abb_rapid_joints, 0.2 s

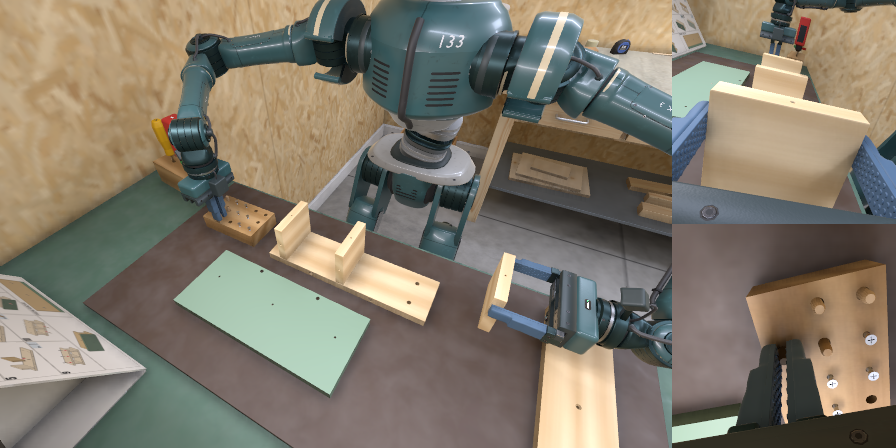R joints 73 68 -87 107 -99 81 129, 418 -333 913, 0 0 -100, -100 -2 0, 6. L joints 43 77 -74 88 -3 77 -122, 376 279 991, 3 -100 -1, -100 -3 0, 100. Torso joints 436. Base. Camera 769 206 1429, -61 -37 -70, -50 86 -2
T_ROB_R: MoveAbsJ [73.4,67.8,-86.6,107.3,-99.3,80.5,128.6], vmax, fine, tool0;
T_ROB_R: g_MoveTo 6.2;
T_ROB_L: MoveAbsJ [42.7,76.6,-74.4,88.5,-3.0,76.9,-121.7], vmax, fine, tool0;
T_ROB_L: g_MoveTo 99.6;
Set_torso [436.4];
Set_base [0.0,0.0,0.0];

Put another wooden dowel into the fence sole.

T_ROB_R: MoveAbsJ [73.5,67.9,-86.5,107.4,-99.2,80.7,128.6], vmax, fine, tool0;
T_ROB_R: g_MoveTo 0.1;
T_ROB_L: g_MoveTo 85.7;
Set_base [0.0,-0.2,0.0];
